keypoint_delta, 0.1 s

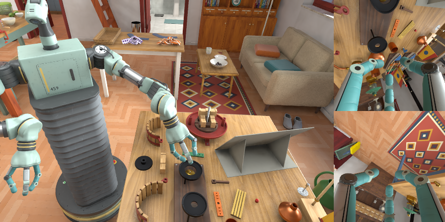R -512 724 440, -3 80 -60, 99 9 8, 40, tips 0 -34 146, 20 11 147, -23 14 146. L 104 643 538, 44 83 -35, 72 -9 69, 40, tips 0 35 147, 19 -11 146, -23 -13 146. Base. Camera 940, 2 61 79, 100 -3 0

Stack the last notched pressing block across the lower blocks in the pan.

R500500500496499500505500501t500499501i499500500m500500500 L500500500504500504497501497t500500500i500500500m500500500 B522495527
